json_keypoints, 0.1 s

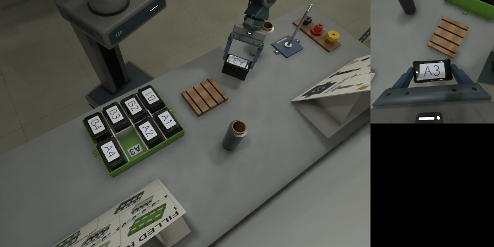R 601 129 115, 11 -44 -89, -97 -25 0, 95. Camera 792 -460 741, -26 37 -89, 78 62 3
{"arm": {"points": [587.4, 182.8, 221.5, 656.4, 143.6, 114.7, 545.0, 115.2, 115.1]}}

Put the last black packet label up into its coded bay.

{"arm": {"points": [580.2, 132.7, 234.8, 640.1, 87.3, 128.0, 538.9, 68.4, 128.9]}}
